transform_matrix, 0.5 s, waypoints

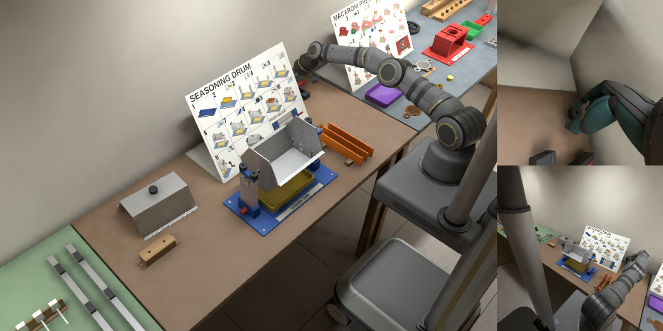R 701 7 16, 7 -3 -100, 73 68 3, 20, tips 12 17 105, 13 61 106, 6 37 62. Base. Camera -236 1101 1116, 50 -48 -72, -70 -72 -1
matrix: -0.680 0.730 0.069 0.701 0.730 0.683 -0.035 0.007 -0.072 0.027 -0.997 0.016; gripper: 0.020; thumb: 0.012 0.017 0.105; index: 0.013 0.061 0.106; middle: 0.006 0.037 0.062
base: 0.000 0.000 0.000

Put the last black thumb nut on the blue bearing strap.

gripper: 0.000; thumb: 0.013 0.026 0.105; index: 0.013 0.052 0.106
